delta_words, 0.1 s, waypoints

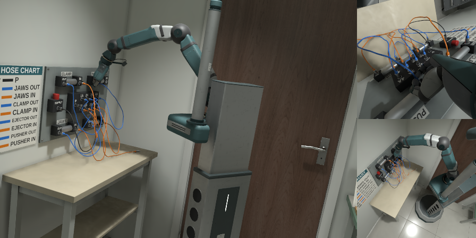R -410 223 1947, -27 67 70, -33 61 -72, 0, tips 18 36 105, 19 56 107, 6 45 63. Base. Camera 602, 3 18 98, 99 -15 0

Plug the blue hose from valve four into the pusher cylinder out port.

R right 3 up 1 near 1 tipleft 1t502513494i503487493m500500500 B501500500
